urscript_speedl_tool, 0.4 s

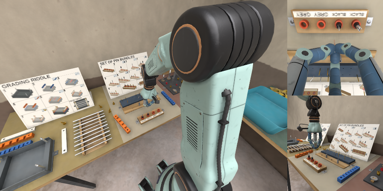R 29 523 441, 0 100 1, -100 0 4, 0, tips 0 -8 146, 6 3 147, -6 4 146. Base. Camera 638, 0 71 71, 100 0 0

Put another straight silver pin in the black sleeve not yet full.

speedl(in_tool([0.036, 0.001, 0.002, 0.00, 0.00, 0.00]), a=5)
rq_move(254)
set_thumb([0.000, 0.000, 0.000])
set_index([0.000, 0.000, 0.000])
set_middle([0.000, 0.000, 0.000])
set_base([0.000, 0.000, 0.000])
